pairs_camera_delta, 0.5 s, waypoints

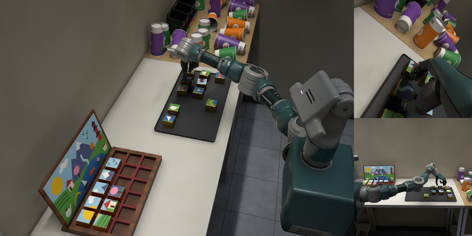R 45 -210 1701, 0 76 65, 24 -63 74, 50, tips 15 14 125, 24 80 126, 6 80 126, -10 40 66, -22 39 59. Base. Camera 1032, 0 -75 -66

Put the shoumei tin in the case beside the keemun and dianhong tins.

position x=+0 y=-1 z=+2 rotation rx=-0.1 ry=+0.5 rz=+0.3 grip=+1 thumb thumb_x=+0 thumb_y=+0 thumb_z=+0 index index_x=+0 index_y=+0 index_z=+0 ring ring_x=+0 ring_y=+0 ring_z=-1 little little_x=+0 little_y=+0 little_z=-1 | base forward=+0 left=+0 turn_left=+0.0
